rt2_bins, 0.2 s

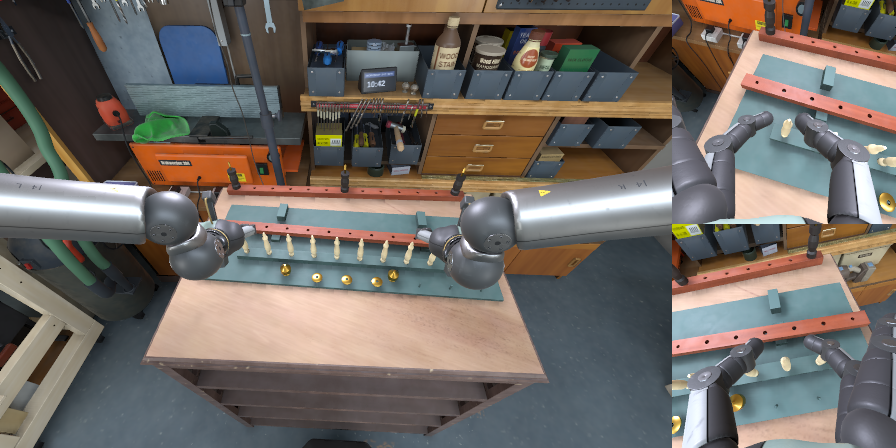R 573 -218 140, 78 -11 -62, -15 -99 0, 42, tips 0 -31 145, 23 96 135, 0 29 147, -23 102 130. L 570 269 133, 77 15 -62, 19 -98 0, 22, tips 0 21 145, 23 -103 129, 0 -19 147, -23 -103 129. Base. Head 3 48. Camera 134 5 647, 67 3 -74, 5 -100 0

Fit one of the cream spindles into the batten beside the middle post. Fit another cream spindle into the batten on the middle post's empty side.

0 107 105 122 129 128 121 170 128 128 128 128 128 128 128 128 128 128 128 128 116 122 118 128 128 128 209 128 128 128 128 128 128 128 128 128 128 128 128 128 128 128 128 128
